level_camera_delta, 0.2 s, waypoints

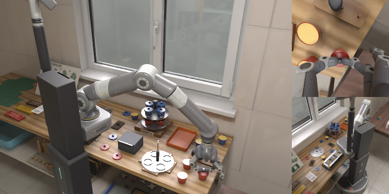R 305 1049 1100, 0 100 0, 99 0 -16, 7, tips 0 -17 156, 30 95 176, 0 13 158, -30 95 176. Base. Camera 1098, 0 48 88, 100 0 0

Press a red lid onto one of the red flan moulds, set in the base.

R496467510500497500493t500513494i500500500m500479488r500500500
